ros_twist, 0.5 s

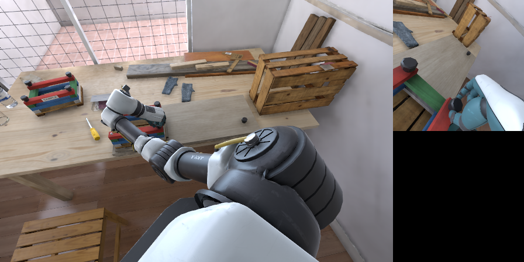R 494 -332 158, 0 0 -100, -54 -84 0, 13, tips 17 28 124, 15 67 125, 6 45 63, -10 43 56, -22 42 51. Base. Head -51 54. Camera 40 -61 793, 37 -45 -81, -77 -64 0

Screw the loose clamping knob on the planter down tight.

twist: {linear: {x: 0.001, y: 0.000, z: 0.000}, angular: {x: 0.00, y: 0.00, z: 0.60}}
gripper: {position: 0.025}
thumb: {thumb_x: -0.003, thumb_y: -0.045, thumb_z: 0.008}
index: {index_x: -0.003, index_y: 0.046, index_z: 0.009}
middle: {middle_x: 0.000, middle_y: -0.001, middle_z: 0.007}
ring: {ring_x: 0.000, ring_y: -0.002, ring_z: 0.007}
little: {little_x: -0.001, little_y: -0.001, little_z: 0.003}
cmd_vel: {linear: {x: 0.000, y: 0.000}, angular: {z: 0.000}}
head: {pan: 0.00, tilt: 0.00}
